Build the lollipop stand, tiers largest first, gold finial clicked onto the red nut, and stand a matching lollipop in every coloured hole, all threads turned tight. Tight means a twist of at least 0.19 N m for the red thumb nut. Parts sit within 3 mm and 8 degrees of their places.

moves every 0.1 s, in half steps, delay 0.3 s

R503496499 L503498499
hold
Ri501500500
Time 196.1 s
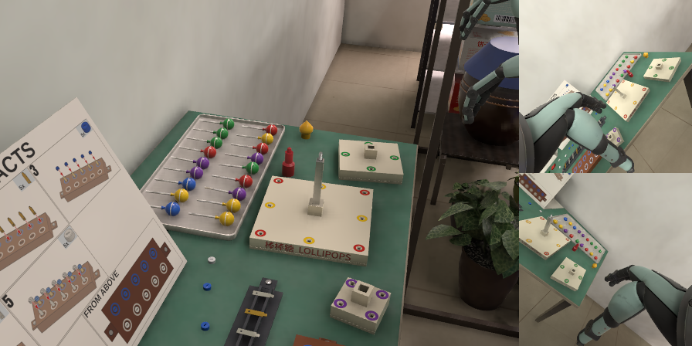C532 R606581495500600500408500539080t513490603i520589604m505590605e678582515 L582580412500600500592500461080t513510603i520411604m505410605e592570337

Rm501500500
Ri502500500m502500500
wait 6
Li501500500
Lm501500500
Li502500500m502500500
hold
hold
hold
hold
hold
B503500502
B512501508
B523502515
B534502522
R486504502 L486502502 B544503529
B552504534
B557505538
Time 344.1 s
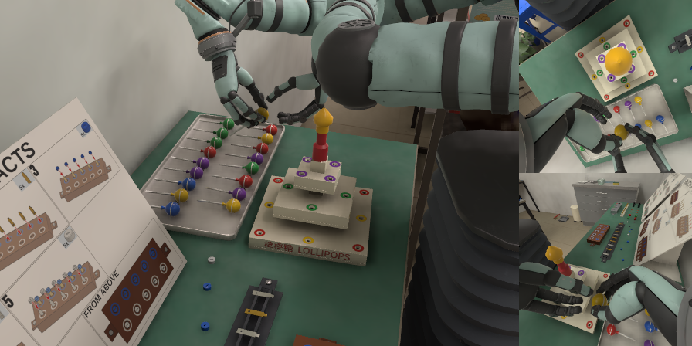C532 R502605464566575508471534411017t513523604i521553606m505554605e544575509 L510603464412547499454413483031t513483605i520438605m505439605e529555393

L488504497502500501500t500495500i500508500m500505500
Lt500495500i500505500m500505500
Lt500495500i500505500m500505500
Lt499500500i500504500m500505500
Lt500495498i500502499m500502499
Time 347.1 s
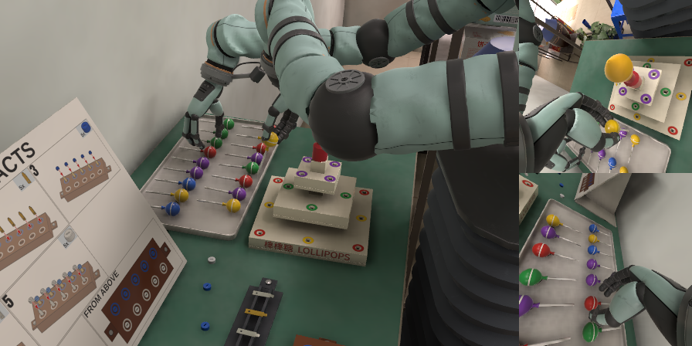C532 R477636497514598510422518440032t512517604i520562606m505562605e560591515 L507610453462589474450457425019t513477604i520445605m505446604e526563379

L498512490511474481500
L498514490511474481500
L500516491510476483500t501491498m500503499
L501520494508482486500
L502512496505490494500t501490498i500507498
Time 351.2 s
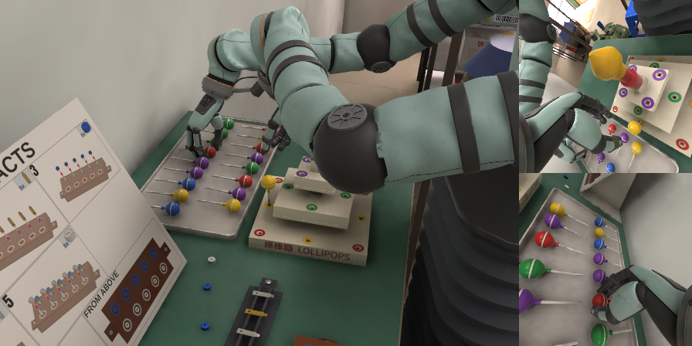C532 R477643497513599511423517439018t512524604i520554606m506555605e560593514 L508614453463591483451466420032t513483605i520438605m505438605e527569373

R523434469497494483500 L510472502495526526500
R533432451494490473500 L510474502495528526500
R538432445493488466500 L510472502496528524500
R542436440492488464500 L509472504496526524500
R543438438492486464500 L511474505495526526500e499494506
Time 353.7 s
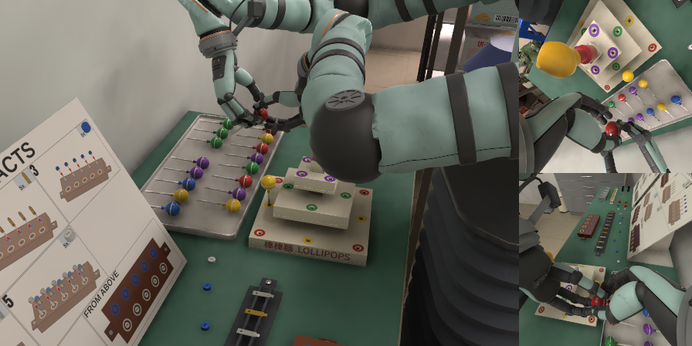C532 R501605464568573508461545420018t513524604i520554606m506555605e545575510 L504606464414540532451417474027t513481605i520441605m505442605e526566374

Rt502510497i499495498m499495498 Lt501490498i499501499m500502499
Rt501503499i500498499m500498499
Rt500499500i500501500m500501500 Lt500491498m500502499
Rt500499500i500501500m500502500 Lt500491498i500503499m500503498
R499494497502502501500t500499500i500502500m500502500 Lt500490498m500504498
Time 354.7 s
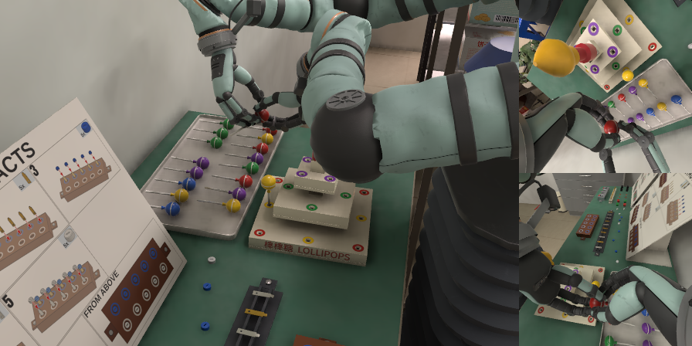C532 R499603464568573508460546420024t512520605i520557605m506558605e542571508 L504606464414540532451417474019t513478604i520446605m505446605e526567374

R503496499 Lt501488497
R502496501500502500500 L503496499501500498500
R499498513504510502500 L514494502500500491500t501487497i499506498m499507497
R496498524507520503500 L524494504500500480500
R500504533509528504500 L523500508498500471500
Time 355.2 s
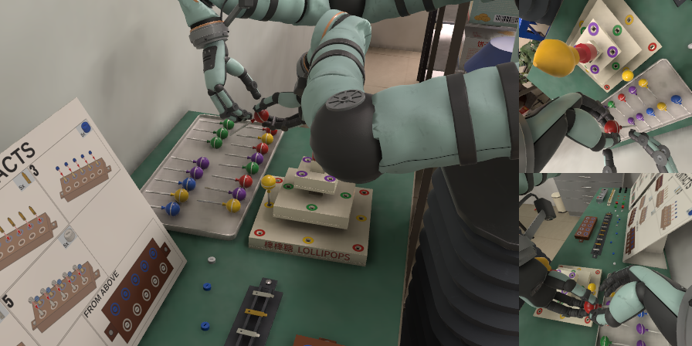C532 R498601463568573508460546420032t512517605i520562605m506562605e542571508 L504606464414540532451417474018t513478605i520446605m506447605e526567374

R506510536511532505500 L516508509498500466500t501487496
R509512535512534503500e527520532 L511510509498500466500
R508512532512534503500 L509512509498500466500
R508514530514534504500 L507514508499498464500
R510514531514534504500 L507516508499498464500
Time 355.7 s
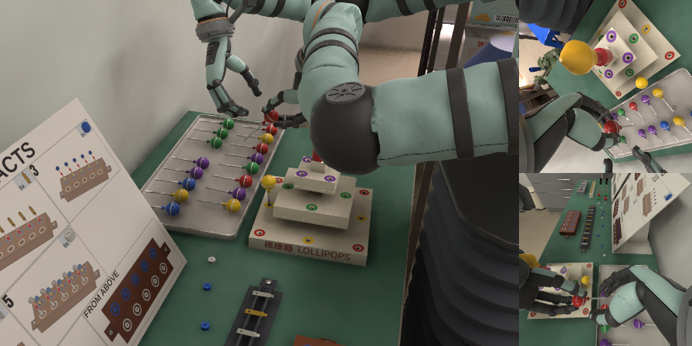C532 R497603470567574499444549433032t512517605i520562605m506562605e546572515 L509607465424557531435428474018t513478605i520446605m505447605e526565376

R509514533511534505500 L506516507499500464500
R509514533511534505500 L506516507499500464500
R510514531512534503500 L505516504498500466500
R510514531514534504500 L504520502498500466500
R510514531514532504500 L502522501498498471500
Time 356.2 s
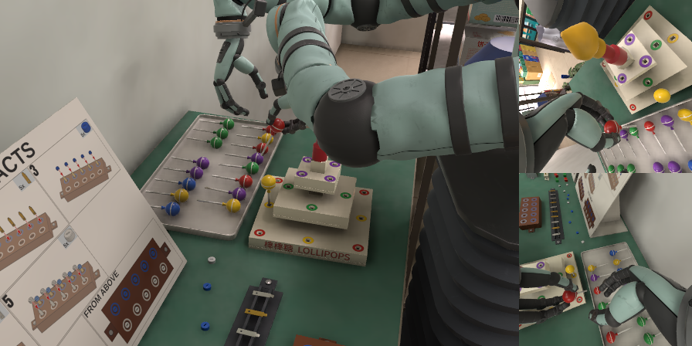C532 R499607479561578486424553462032t512517605i520562605m506562605e555576525 L511613468448581529415454475018t513478604i520446605m505447605e528567382

R510514531512532503500e529508519 L501524498499498478500
R512514532512534503500e527510519 L501514498500500489500
R512514532513534506500
R511514529513534506500
R510512531512534503500
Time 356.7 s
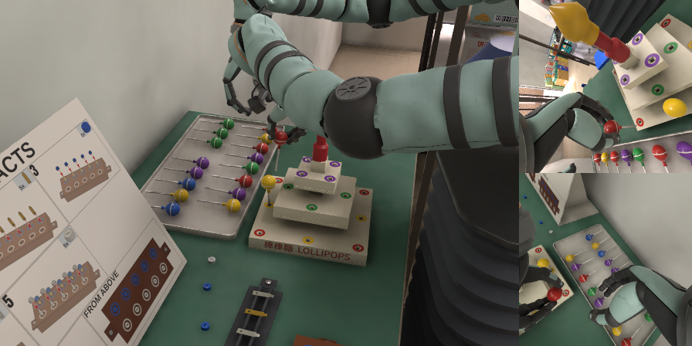C532 R501612488552582477415553495032t512517605i520562605m506562605e563577532 L512620470474593527405481475018t513478604i520446605m505447605e532569390

R512514532512534503500
R510514531514534504500
R511514529514534504500
R511514529512534503500 Lt500488497
R511514529512534503500e517506506
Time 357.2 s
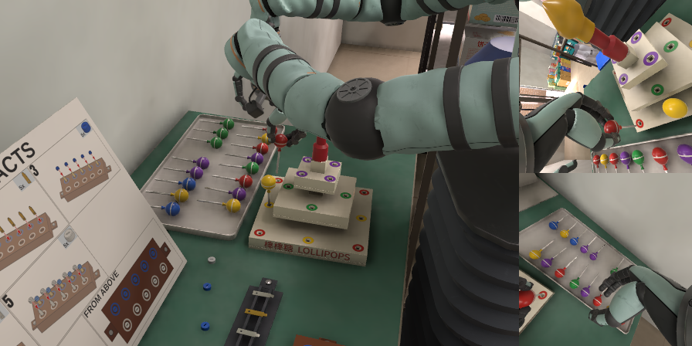C532 R503617498540587471417548529032t512517605i520562605m506562605e571577538 L512621470475593527405482476018t513478604i520446605m505447605e532570390

R511514529513534506500
R511516529513534506500
R511516529514534504500
R511516529514534504500
R509516528514534504500
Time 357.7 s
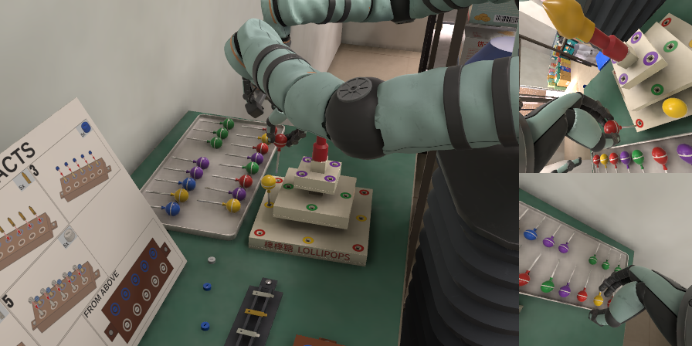C532 R506623507525592470432539563032t512517605i520562605m506562605e577577541 L512621470475593527405481476018t512478604i520447605m505447605e532570390

R510516526512534503500
R510516526512534503500
R510516526514534504500
R511520525514532504500
R509526519511530505500
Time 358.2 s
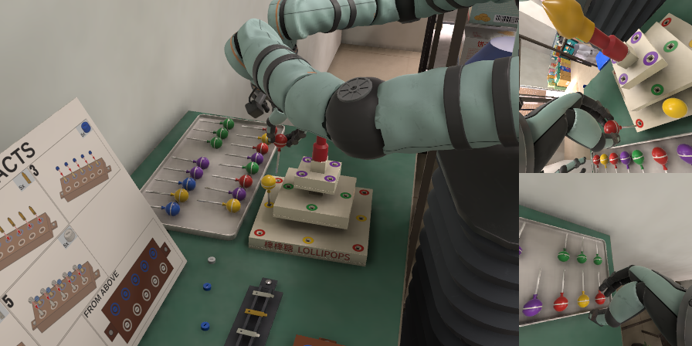C532 R507628515514596474454529584032t512517605i520562605m506562605e579578542 L512621470475593527405481476018t512478604i520447605m505447605e532570390

R507528514509526504500
R506518507506516501500
hold
R501496498502500501500
hold
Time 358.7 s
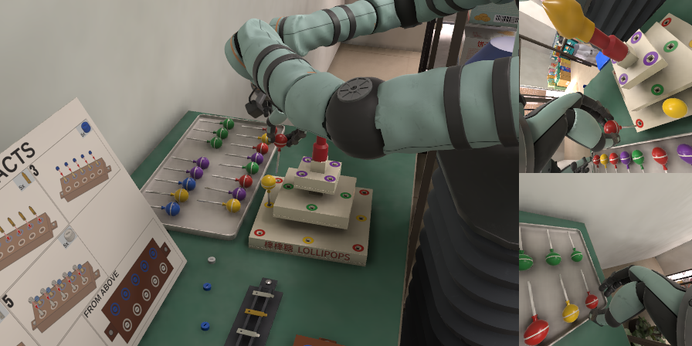C532 R509636522504598483481518597032t512517605i520562605m506562605e579581540 L512621470475593527405481476018t512478604i520447605m505447605e532570390

hold
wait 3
R501494498
hold
hold
hold
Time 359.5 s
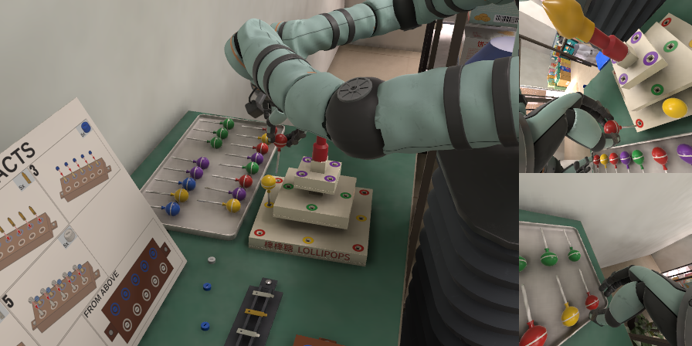C532 R509636522503599484482517597032t512517605i520562605m506562605e579581540 L512621470475593527405481476018t512478604i520447605m505447605e532570390

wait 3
R503512499 L502500496499500493500
R503526499497498501500 L498502495499500487500
R503526499 L499508497500500491500e503492517
R503520499t500503500i500497500m500497500 L501514498e502494510
R503512499t500506500i500494500m500495500 L502518496e503500508
R501504498m500495500 L503516497e506500507
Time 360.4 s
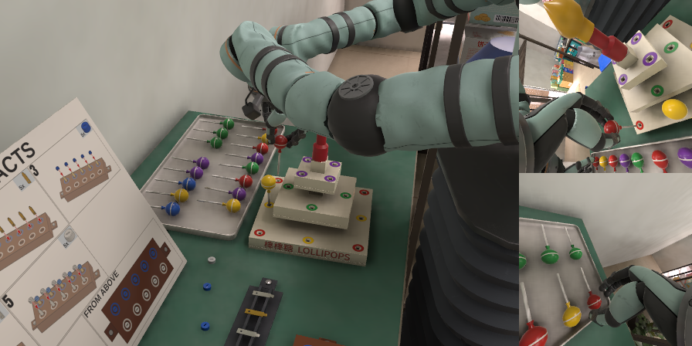C532 R509640523503598482481518597032t512517605i520562605m506562605e579583540 L512622469481595526404487476018t512478604i520447605m505447605e533569393

Rt500505500i500494500m500495500 L503508497
R503498497t500505500i500495500m500495500
Rt500502499i500498499m500499499
Rt501507498i499497499m500498499
Rt501512496i499495498m500496498
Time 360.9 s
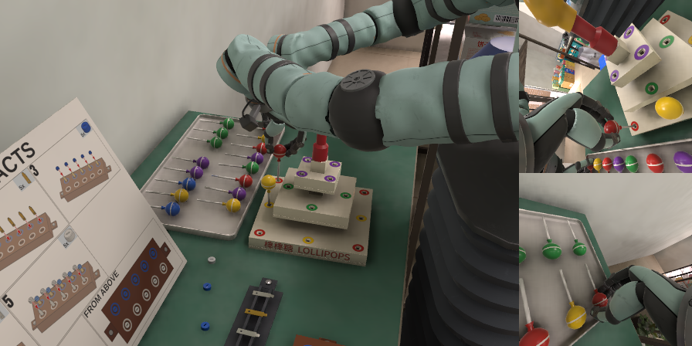C532 R509643523503598482481518597021t512522605i520556606m506556605e579584539 L512626469481595526404487476018t512478604i520447605m505447605e533569393

Rt501514496i499494498m500495498
Ri499493498m499494498 L502496496
L502494496
hold
Rm500494498
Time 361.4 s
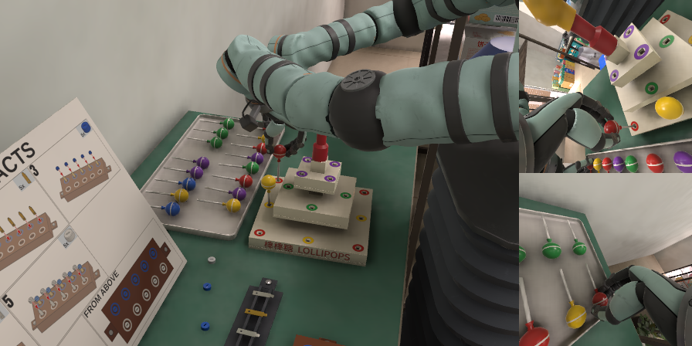C532 R509643523503598482481518597018t513524604i520555605m506555605e580584539 L512626469481595526404487476018t512478604i520447605m505447605e533569394

hold
hold
hold
hold
hold
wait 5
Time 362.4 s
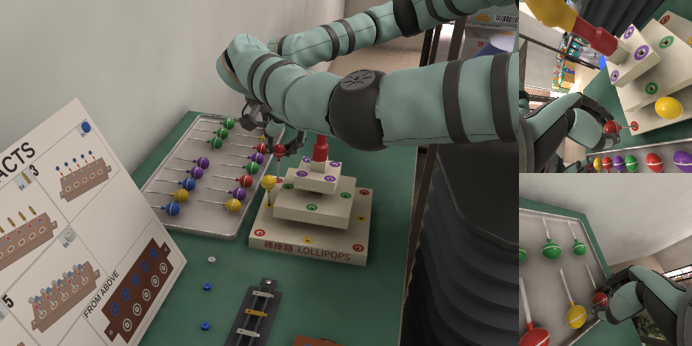C532 R509643523503598482481518597018t512524604i520555605m505554605e580584539 L512626469481595526404487476018t512478604i520447605m505447605e533569393

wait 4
L503508497
L503518497t501491498i500505498m500506497
L502512496t500497499i500502499m500502499e503496508
Lt500501500i500499500m500499500e498488505
Lt500501500i500498500m500498500
L504492495500502500500t500501500i500498500m500498500
L508476493499502502500t500502500i500497500m500497500e489486486
